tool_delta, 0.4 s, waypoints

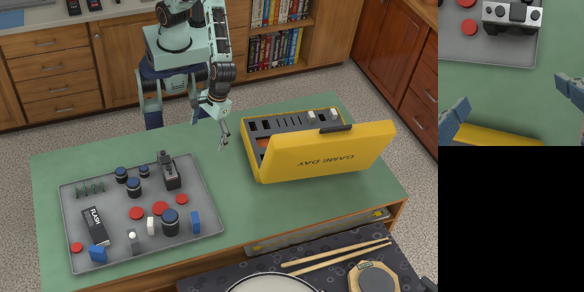R -16 1258 1189, -18 98 -7, -65 -7 76, 138. Base. Camera 2294, 2 74 67, 100 -2 0

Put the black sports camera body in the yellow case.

R639540538499508541500
